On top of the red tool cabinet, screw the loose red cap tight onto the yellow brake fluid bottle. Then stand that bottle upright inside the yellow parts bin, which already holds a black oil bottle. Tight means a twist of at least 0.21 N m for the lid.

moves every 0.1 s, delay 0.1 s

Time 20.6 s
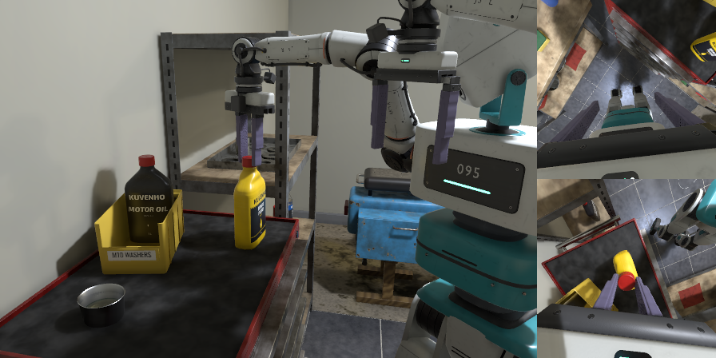C515 R493559502500600500564500423039e561493471 L567536432500600500447500584128e619489382

R500503500500552500500e500501498
R500504500500552500500e500501498
R500504500500551500500e501500499
R500506500500551500500e500501499
R500508500500552500500e500502498
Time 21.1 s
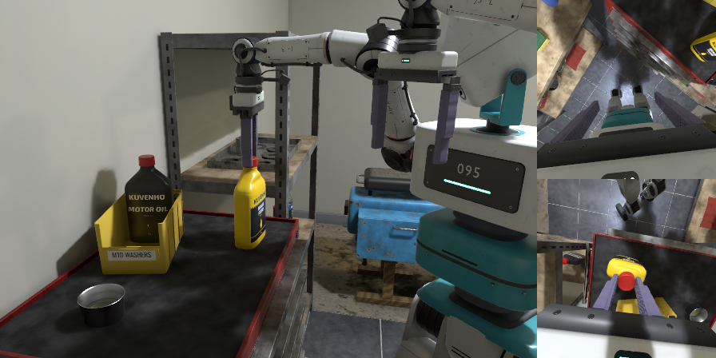C515 R493559502500600500472500404039e561493471 L567536432500600500447500584128e619489382

R499510500500552500500e501501499
R499512500500552500500e501500500
R500514500499552500500e500502498
R500515500499552500500e499503497
R500516500499552499500e498502499
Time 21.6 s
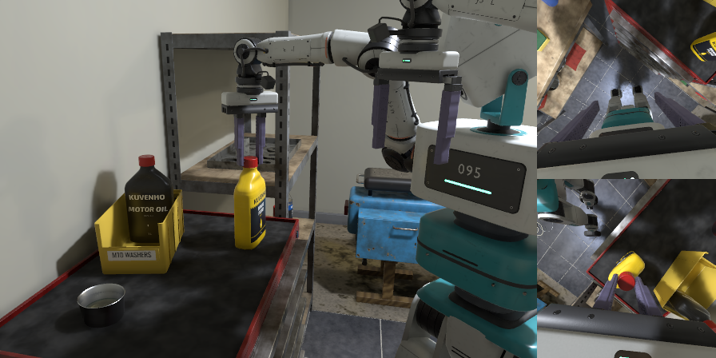C515 R493559502498600500405499470039e562493471 L567536432500600500446500584128e619489382

R500517500499552498500e498501500
R500517500499552498500e497502499
R500515500499552499500e497503498
R500514500499552499500e498503497
R500514500499552498500e497503498
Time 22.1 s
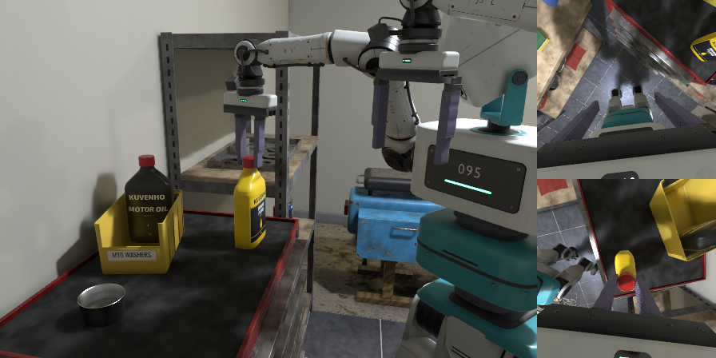C515 R493560502498600500422498563039e562492471 L567536432500600500446500584128e619489382

R500514500499552498500e497503498
R500514500499549499500e499501500
R499512500500531499500e500499501
hold
R499510500500503499500
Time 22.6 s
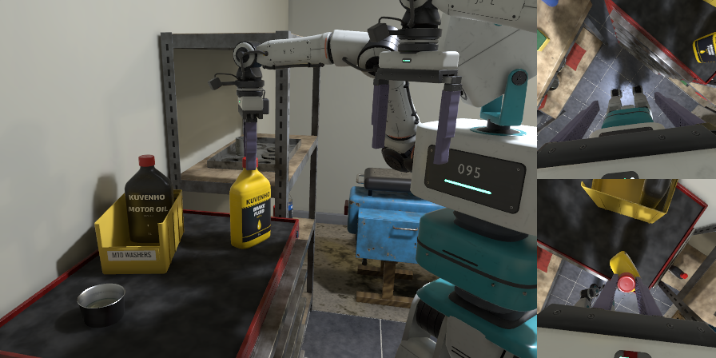C515 R493561502499600500485500599039e562492472 L567536432500600500447500584128e619489382

hold
hold
R500511500500509499500
R500512500500518499500
R500513500500522499500e497504497
